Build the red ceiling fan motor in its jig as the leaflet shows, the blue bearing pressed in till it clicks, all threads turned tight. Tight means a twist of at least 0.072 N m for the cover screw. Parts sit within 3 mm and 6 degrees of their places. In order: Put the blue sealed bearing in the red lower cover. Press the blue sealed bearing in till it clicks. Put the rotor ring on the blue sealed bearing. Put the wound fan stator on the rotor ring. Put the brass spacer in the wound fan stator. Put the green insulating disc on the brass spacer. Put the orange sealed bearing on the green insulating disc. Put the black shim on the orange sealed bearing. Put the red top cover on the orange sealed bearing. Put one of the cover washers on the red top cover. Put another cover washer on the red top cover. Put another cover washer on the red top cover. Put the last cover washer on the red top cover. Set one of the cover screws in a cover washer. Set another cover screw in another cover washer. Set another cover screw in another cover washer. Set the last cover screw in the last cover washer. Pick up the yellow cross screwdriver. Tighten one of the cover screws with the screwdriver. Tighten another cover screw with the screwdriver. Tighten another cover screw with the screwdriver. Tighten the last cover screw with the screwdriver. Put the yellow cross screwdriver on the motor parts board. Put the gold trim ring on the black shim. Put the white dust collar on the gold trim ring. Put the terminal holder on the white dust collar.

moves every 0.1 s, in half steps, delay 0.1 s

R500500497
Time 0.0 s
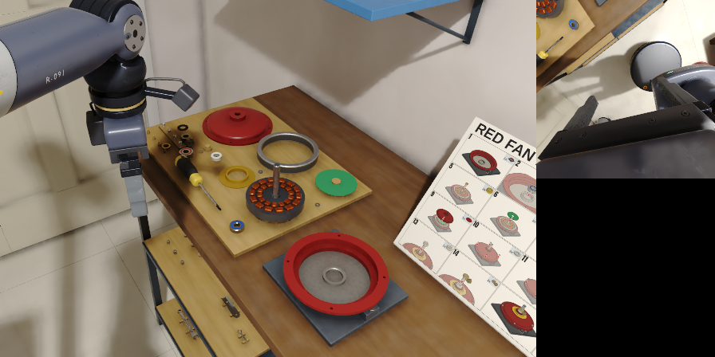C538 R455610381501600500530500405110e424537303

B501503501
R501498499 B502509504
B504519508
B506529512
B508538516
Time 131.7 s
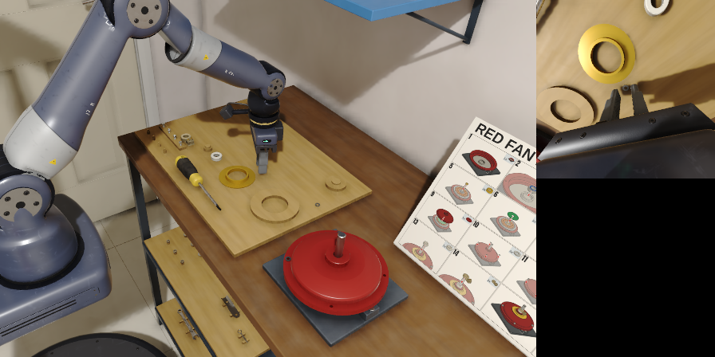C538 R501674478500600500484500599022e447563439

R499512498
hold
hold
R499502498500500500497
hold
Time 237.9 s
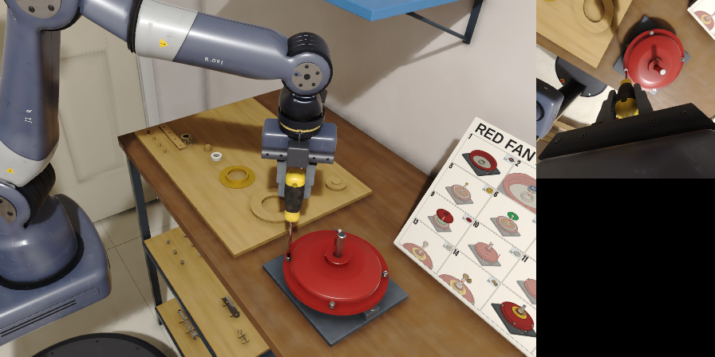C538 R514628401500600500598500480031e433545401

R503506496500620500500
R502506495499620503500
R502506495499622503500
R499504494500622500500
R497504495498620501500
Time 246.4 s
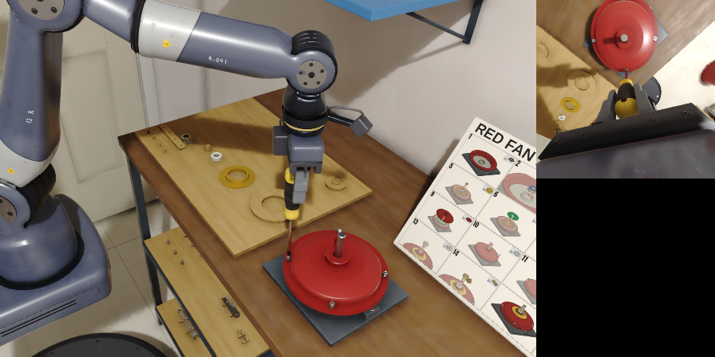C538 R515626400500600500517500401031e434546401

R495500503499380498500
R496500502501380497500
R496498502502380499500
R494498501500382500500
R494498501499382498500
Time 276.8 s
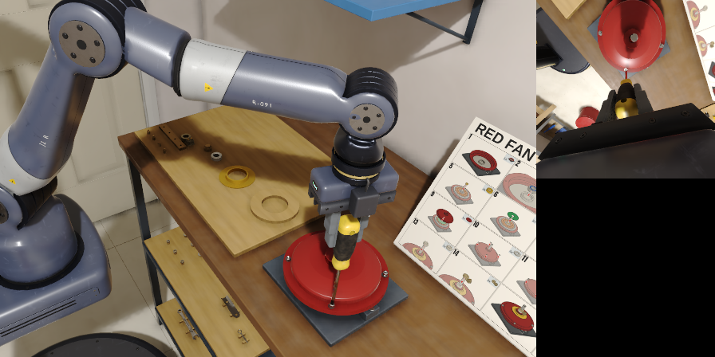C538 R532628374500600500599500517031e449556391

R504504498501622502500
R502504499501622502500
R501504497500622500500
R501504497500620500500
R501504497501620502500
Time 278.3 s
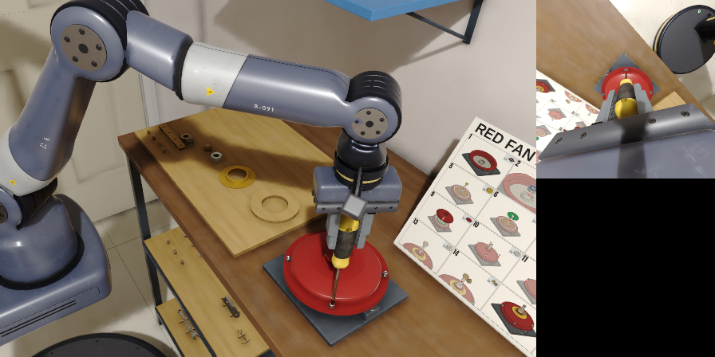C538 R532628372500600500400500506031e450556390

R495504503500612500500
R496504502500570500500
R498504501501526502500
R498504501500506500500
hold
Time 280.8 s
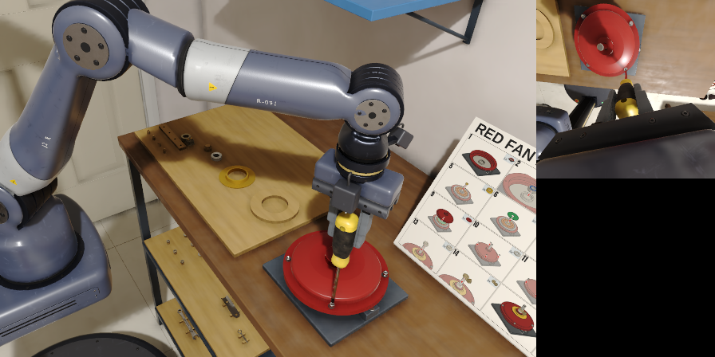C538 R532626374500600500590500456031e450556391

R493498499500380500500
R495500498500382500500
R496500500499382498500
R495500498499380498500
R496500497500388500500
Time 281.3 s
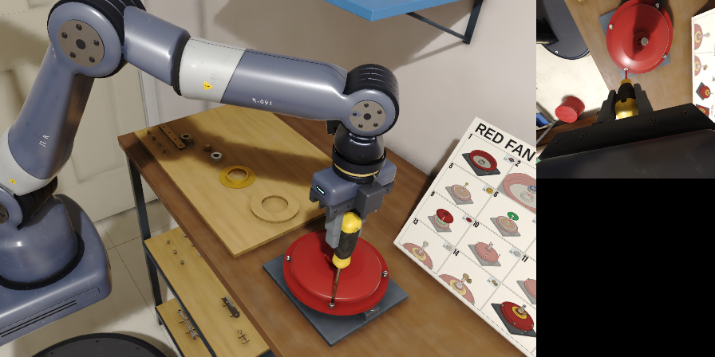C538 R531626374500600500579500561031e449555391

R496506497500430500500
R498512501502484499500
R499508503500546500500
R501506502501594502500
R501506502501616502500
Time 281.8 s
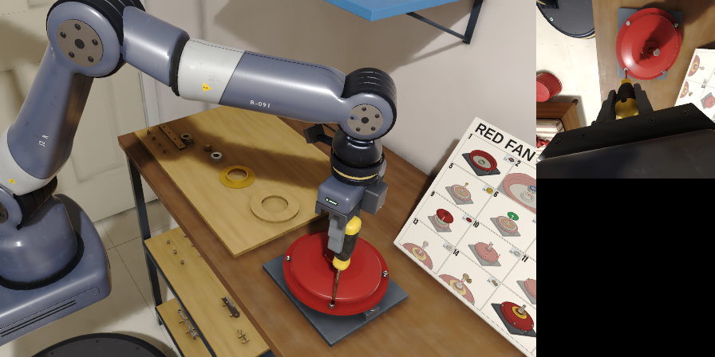C538 R531628374500600500567500574031e449555391

R501504502500620500500
R501504502498622501500
R503504501501622502500
R504504498501620502500
R502504499501620502500
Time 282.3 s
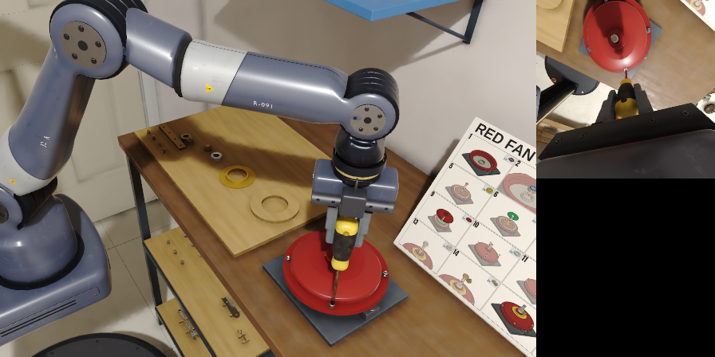C538 R532628374500600500596500472031e450556391

R502504499500620500500
R501504497500622500500
R501504497501622502500
R500504496501622502500
R498504496501622502500
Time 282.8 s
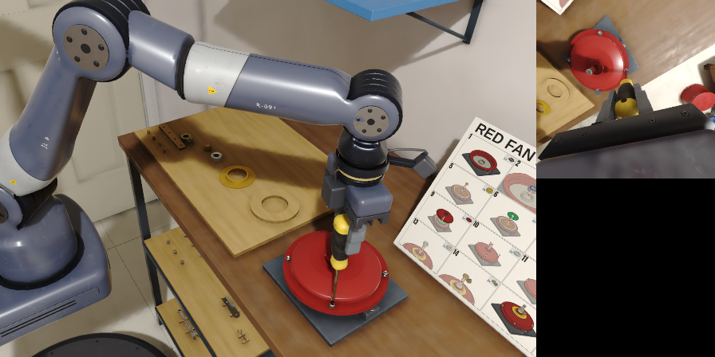C538 R533628373500600500506500400031e451557390

R498504496500622500500
R496504497499620503500
R496504497501620502500
R496504497500620500500
R495504498498622501500
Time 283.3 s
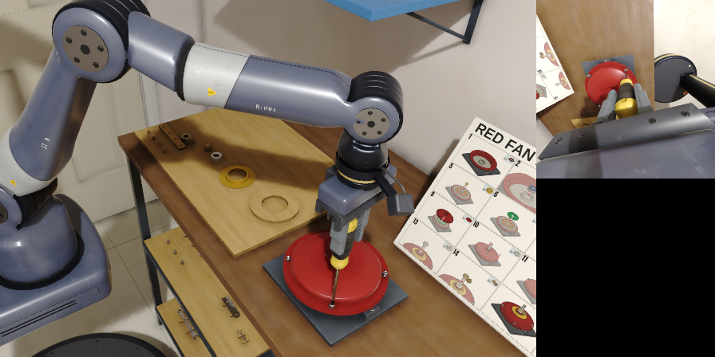C538 R532628372500600500419500442031e451557390

R496504500499622503500
R496504500501620502500
R494502501500620500500
R495502503500612500500
R496502502500572500500
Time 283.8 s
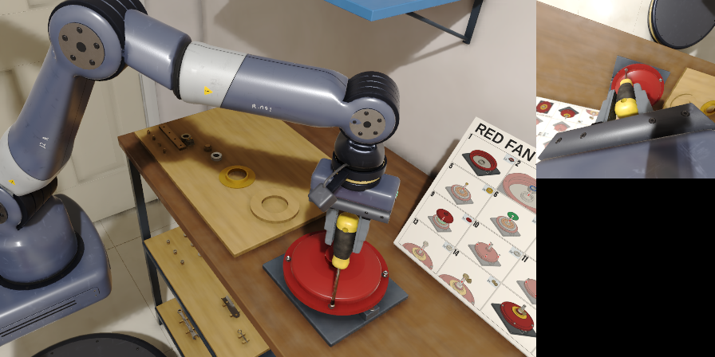C538 R531628372500600500412500547031e450556390

hold
hold
hold
R498494501
R500488500500492500500
R500488500500452500500
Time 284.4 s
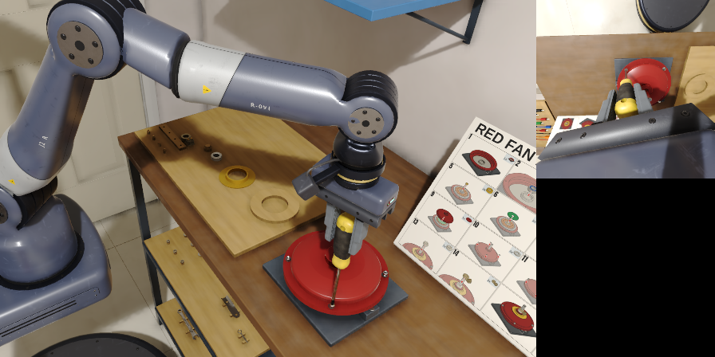C538 R531627372500600500423500564031e449556390

R502494499500406500500
R502498499500384500500
R503498501500382500500
R503498501499382498500
R501498502499380498500
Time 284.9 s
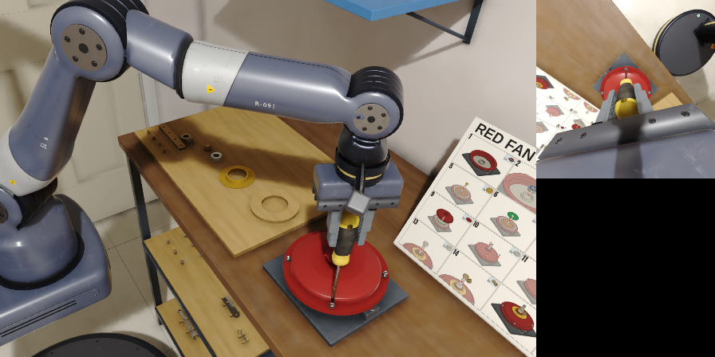C538 R532626372500600500405500468031e450556390

R501498502500380500500
R502498504500380500500
R500500504502380499500
R497498504502382499500
R499498503500382500500
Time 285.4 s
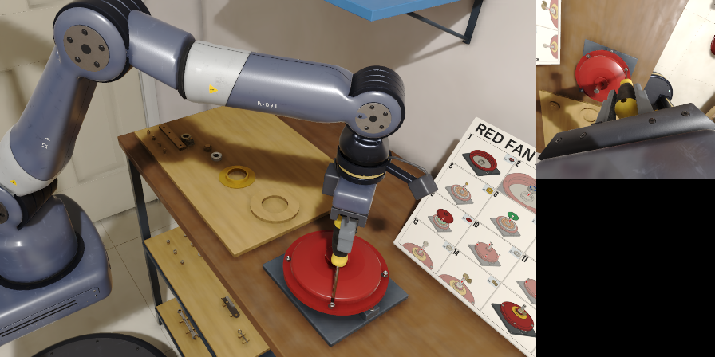C538 R533627373500600500488500401031e451557390

R497498504499380498500
R497498504499380498500
R496496502500382500500
R496498502500380500500
R495500503502380499500
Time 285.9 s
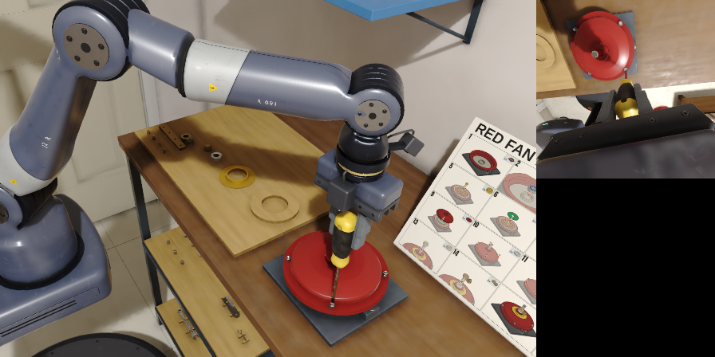C538 R533626374500600500577500437031e450556391

R494498501501380497500
R493498499499380498500
R495498498499382498500
R496500500500382500500
R495500498500380500500
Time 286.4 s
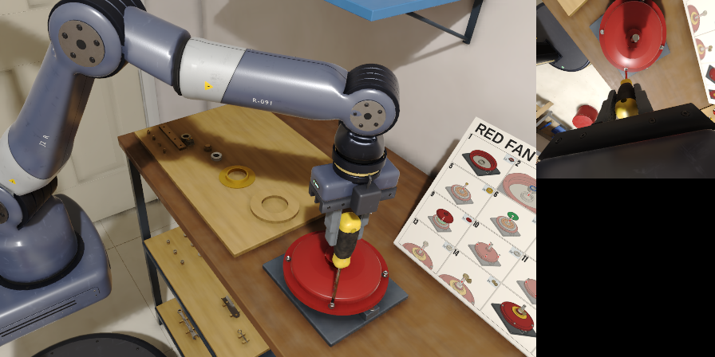C538 R531626374500600500591500542031e449556391

R496502497499388498500
R497506499499432498500
R497512499500484500500
R498508501500546500500
R501506502501596502500
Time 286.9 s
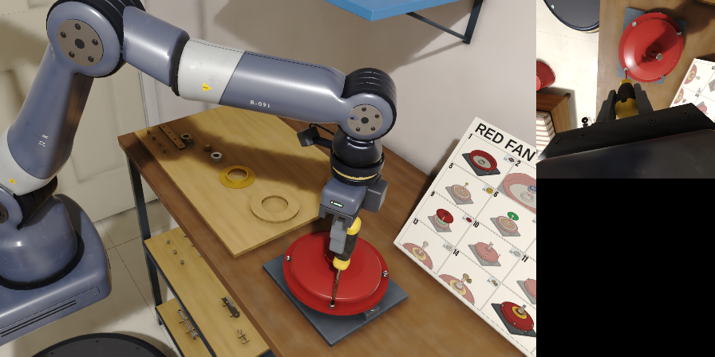C538 R531628374500600500552500585031e449555391

R502506504501616502500
R501504502501620502500
R503504501500622500500
R503504501501622502500
R503504501501620502500
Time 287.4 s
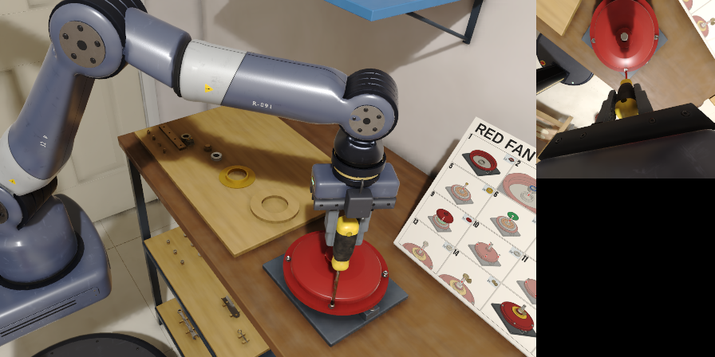C538 R532628374500600500599500483031e450556391

R502504499500620500500
R502504499501622502500
R501504497501622502500
R501504497501622502500
R500504496500624500500
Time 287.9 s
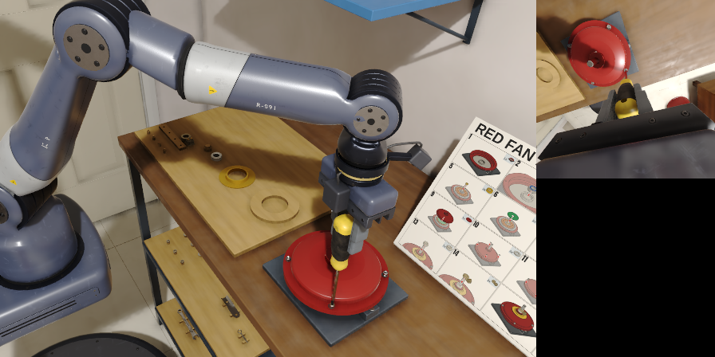C538 R533628374500600500539500408031e451557390

R498504496500622500500
R498504496500620500500
R498504496501622502500
R496504497501622502500
R495504498500620500500
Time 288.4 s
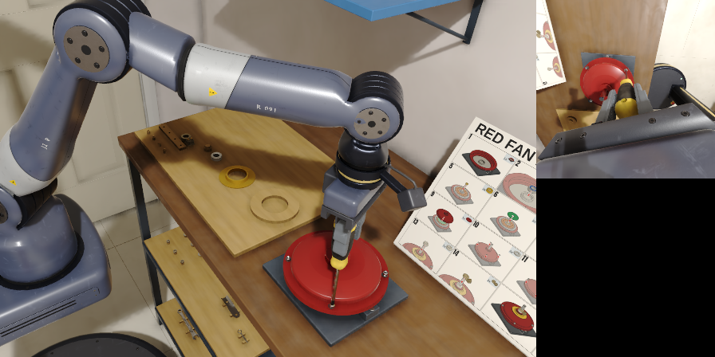C538 R533628373500600500433500426031e451557390

R495504498500620500500
R496504500501622502500
R496504500501622502500
R495504503501622502500
R495502503500612500500
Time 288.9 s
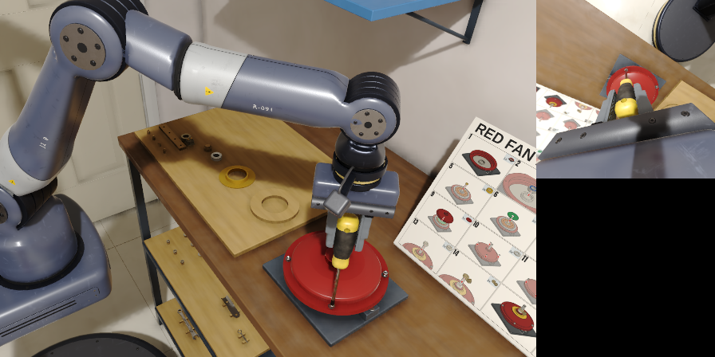C538 R532628372500600500404500528031e450556390

R496502502500570500500
R498502501501526502500
R500502500501506502500
hold
hold
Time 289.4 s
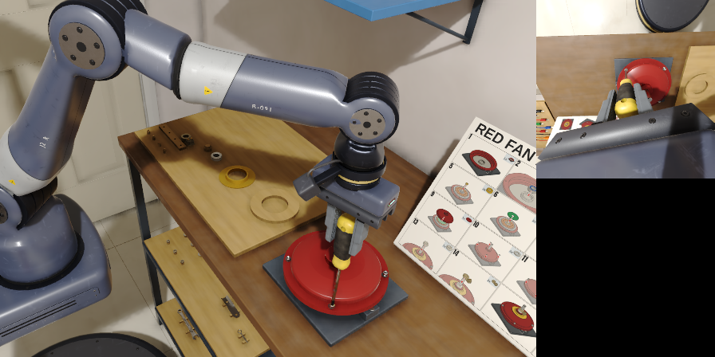C538 R531628372500600500424500565031e450556390

R498494501
R498488501500492500500
R500488500500450500500
R502494499499404498500
R502498499499384498500
R500498500500382500500
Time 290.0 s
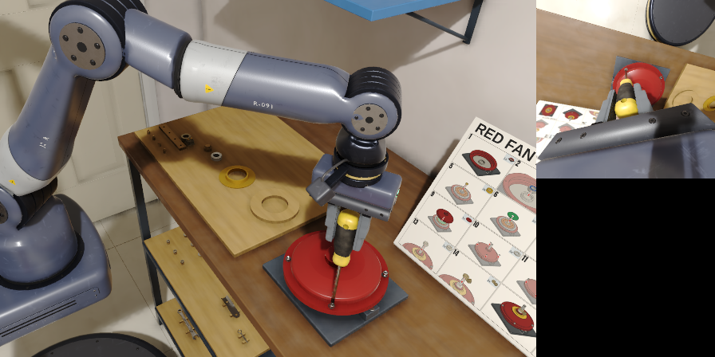C538 R532627372500600500403500522031e450556390

R503498501500382500500
R503500501502382499500
R501498502502382499500
R499498503499380498500
R500498504499380498500
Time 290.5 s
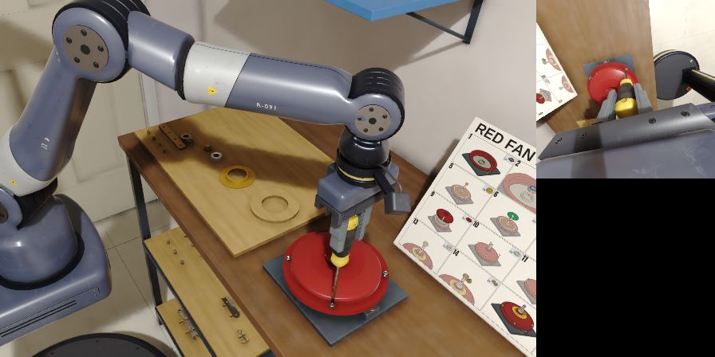C538 R533627373500600500428500430031e451557390

R500498504500380500500
R499498503500382500500
R497498504500380500500
R495498504500380500500
R495498504501382497500
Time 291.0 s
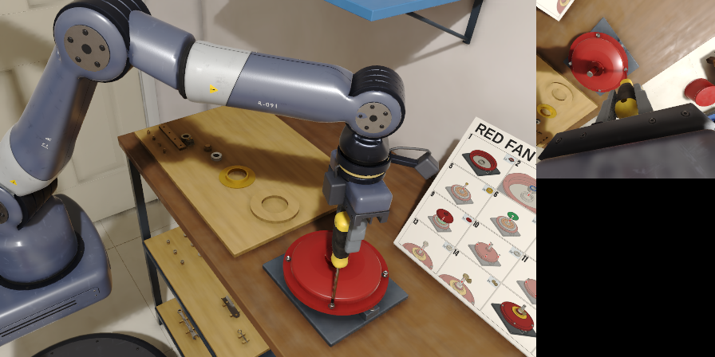C538 R533627374499600500543500410031e451557390

R496498502501382497500
R496498500500380500500
R494500501500380500500
R494498501499380498500
R495498498499382498500
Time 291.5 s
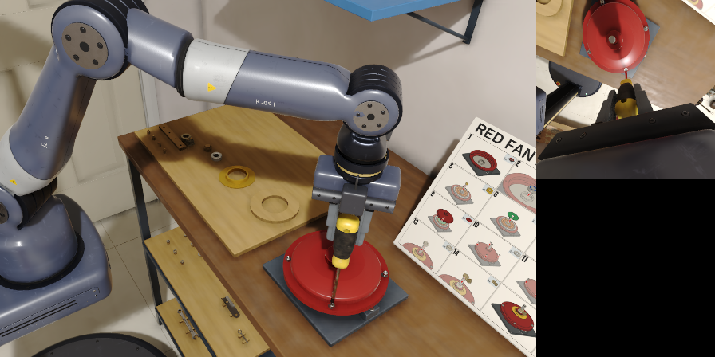C538 R532627374500600500599500488031e450556391

R495498498500382500500
R495500498500380500500
R496502497502388499500
R497508499502430499500
R497512499500484500500
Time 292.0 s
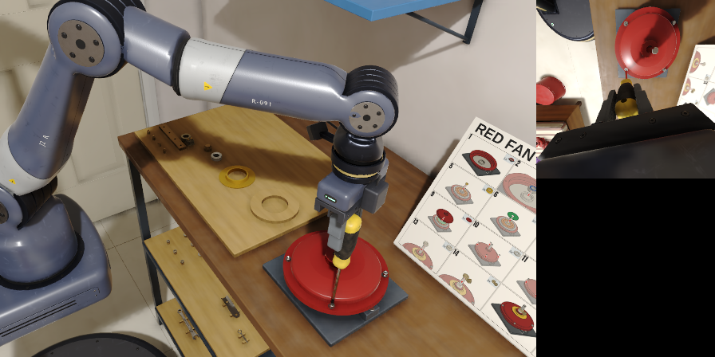C538 R531627374500600500556500583031e449556390

R498508501500546500500
R499506503500594500500
R502506504499614503500
R504504503499620503500
R503504501501622502500
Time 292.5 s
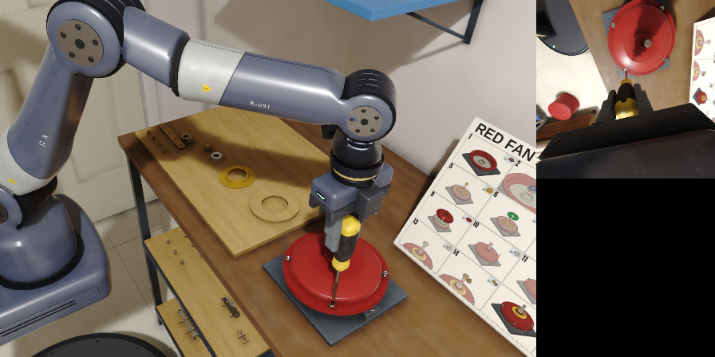C538 R531628374500600500587500549031e449556391

R502504499500622500500
R502504499500622500500
R502504499501620502500
R502504499501620502500
R501504497501622502500
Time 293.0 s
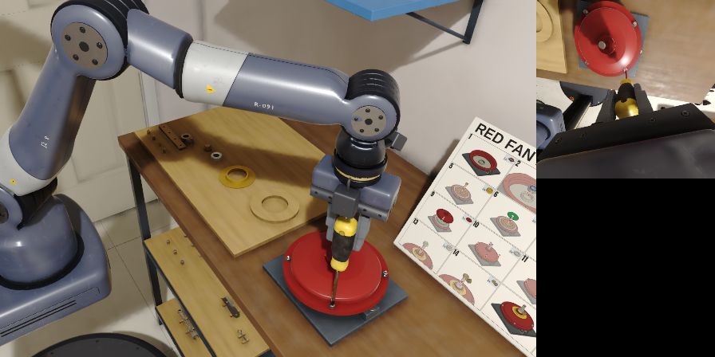C538 R532628374500600500575500434031e450556390

R501504497501622502500
R498504496501622502500
R498504496500622500500
R496504497500620500500
R498504496501622502500
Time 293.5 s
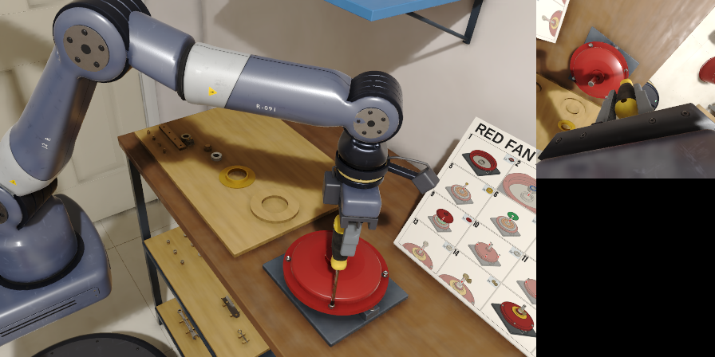C538 R533628373500600500484500401031e451557390

R496504497501622502500
R496504497501622502500
R496504500500620500500
R496504500499622503500
R496504500501622502500
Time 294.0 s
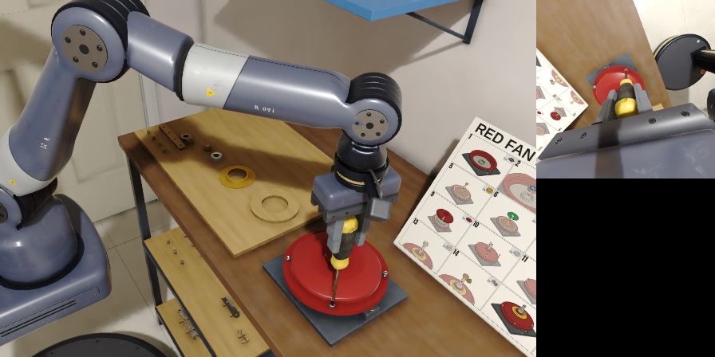C538 R532628372500600500404500472031e450556390

R494504501500620500500
R495502503500614500500
R496502502500572500500
hold
hold
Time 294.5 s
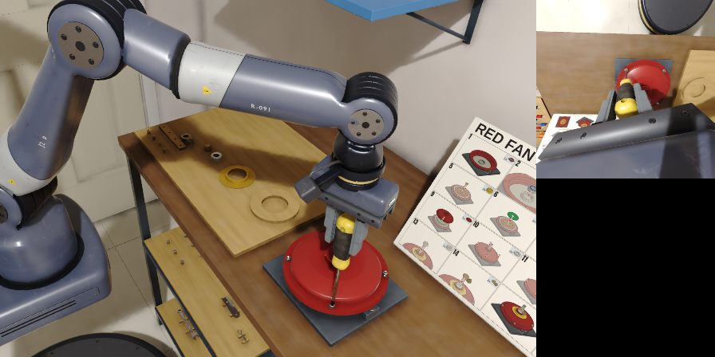C538 R531628372501600500424500564031e449556390

hold
R500494500
R500488500500494500500
R500488500500452500500
R500494500500406500500
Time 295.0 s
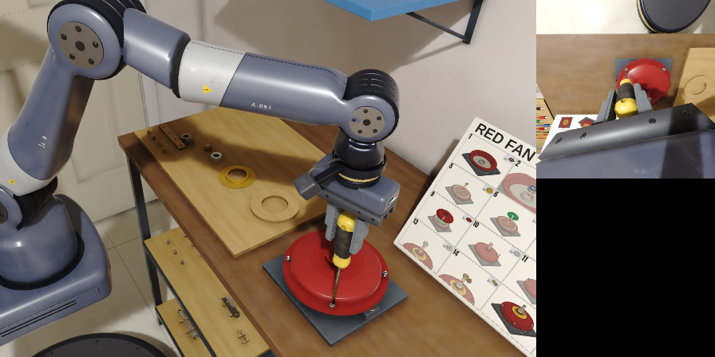C538 R531627372500600500420500560031e449556390

R502498499500384500500
R503498501499382498500
R503498501499380498500
R501498502500380500500
R501500502500382500500
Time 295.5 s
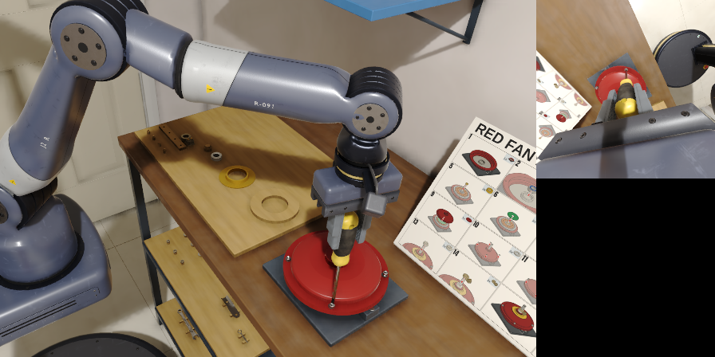C538 R532627372500600500410500457031e450556390

R502498504502382499500
R500498504500382500500
R499498503499382498500
R499498503499380498500
R497498504500380500500
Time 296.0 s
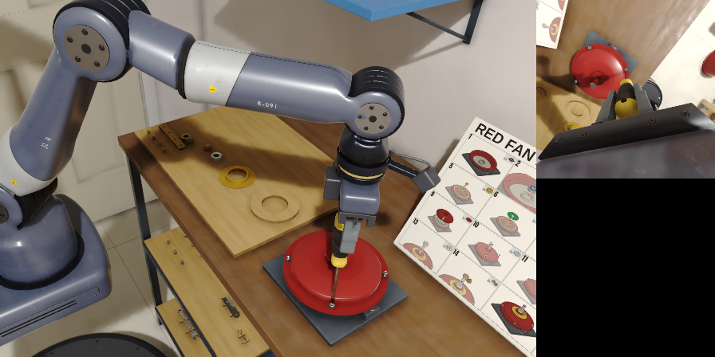C538 R533627373500600500498500400031e451557390

R497498504500380500500
R497498504502380499500
R495498503502380499500
R494498501499382498500
R494498501499382498500
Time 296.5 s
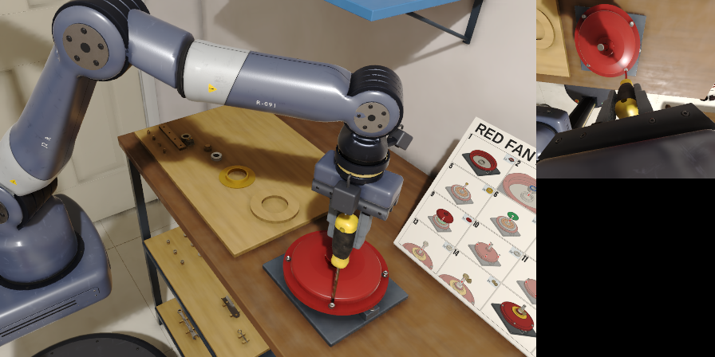C538 R532627374500600500594500466031e450556391

R494498501500382500500
R496498500500380500500
R496498497499380498500
R496500497501380497500
R495502498502390499500
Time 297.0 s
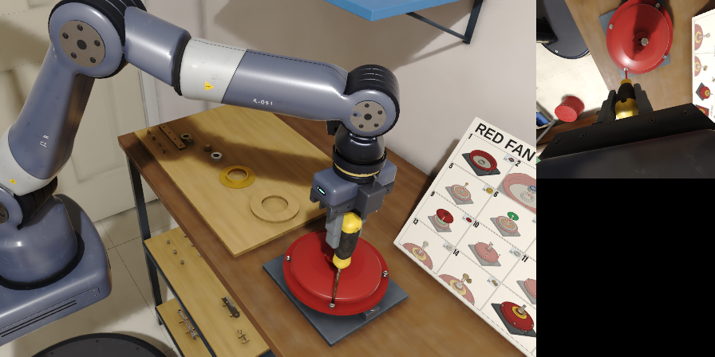C538 R531627374500600500579500562031e449556391

R495508498500430500500
R497512499500484500500
R501508502500542500500
R501506502500588500500
R502506504498608501500
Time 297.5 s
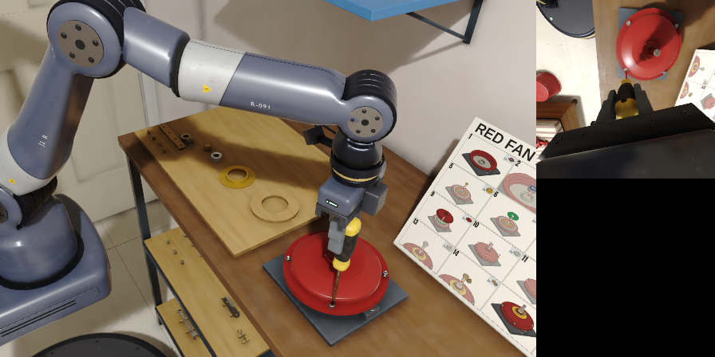C538 R531628374500600500566500576031e449556390

R501504502501614502500
R503504501501614502500
R503504501501614502500
R503504501498614501500
R502504499500616500500
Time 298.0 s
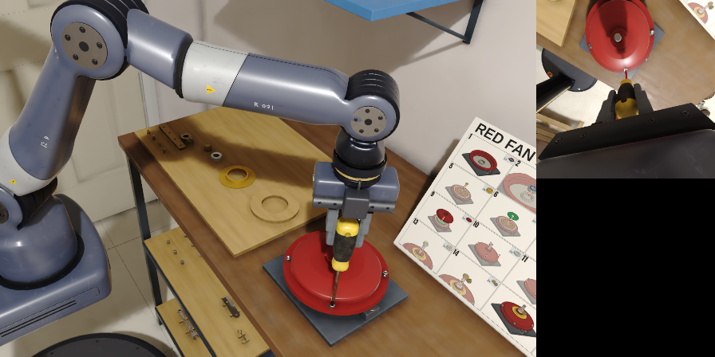C538 R532628374500600500598500480031e450556391

R501504497500614500500
R501504497501614502500
R501504497501614502500
R501504497501616502500
R498504496500614500500
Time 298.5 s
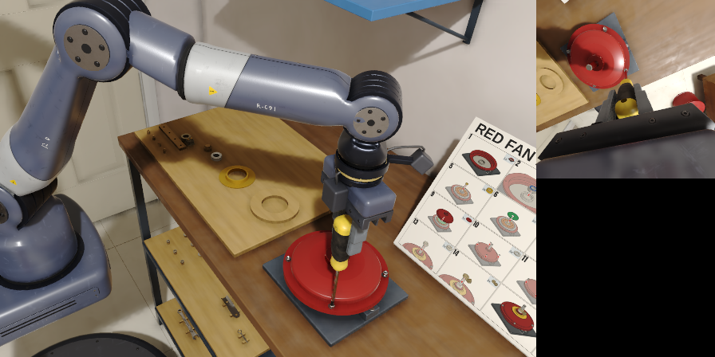C538 R533628374500600500531500405031e451557390

R498504496500614500500
R498504496501614502500
R498504496501614502500
R496504497500614500500
R495502498500606500500
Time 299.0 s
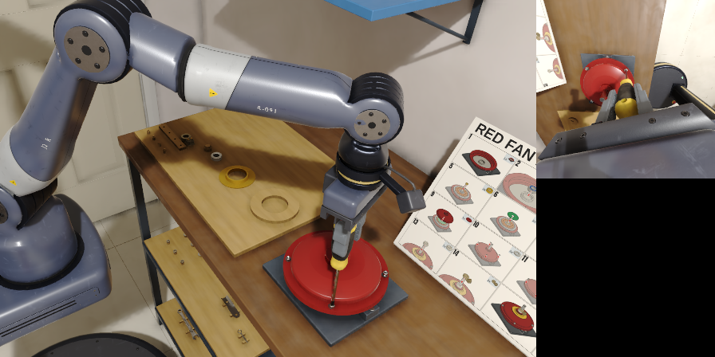C538 R533628373500600500433500426031e451557390

R497502499500568500500
R498502501500526500500
hold
hold
R498504501500536500500
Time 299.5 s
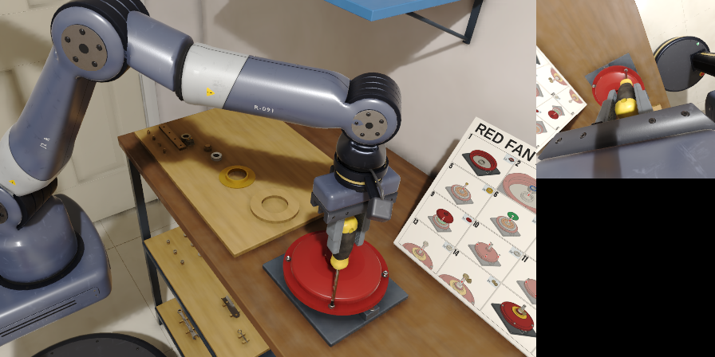C538 R532628372500600500409500459031e450556390

R496504500501574502500
R496504500501588502500
R496504500500584500500
R496504502500552500500
R498504501500520500500
